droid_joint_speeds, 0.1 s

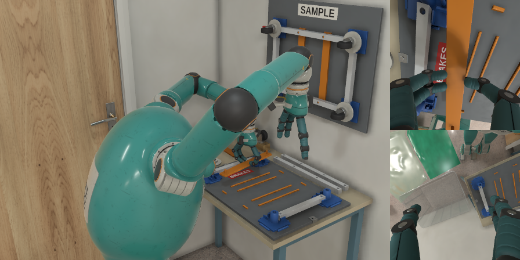R joints -4 140 51 101 139 -95 -46, 366 -243 1192, 0 0 -100, 0 100 0, 126, tips 0 -75 146, 12 74 147, -12 74 147. L joints 80 83 -68 123 -92 79 1, 402 276 873, 0 0 -100, 52 -85 0, 27, tips 0 24 130, 12 -21 131, -12 -21 131. Torso joints 444. Base. Camera -112 -1285 1691, 17 91 -38, 98 -20 -3

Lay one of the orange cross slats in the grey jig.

[0.00, 0.00, 0.00, 0.00, 0.00, 0.00, 0.00, 0.00, 0.000, 0.000, 0.000, 0.000, 0.000, 0.000, 0.000, 0.000, 0.000, 0.00, -0.43, -0.08, -0.11, -0.24, 0.03, -0.14, 0.90, 0.000, 0.000, 0.000, 0.000, 0.000, 0.000, 0.000, 0.000, 0.000, 0.000, 0.000, 0.000, 0.00]
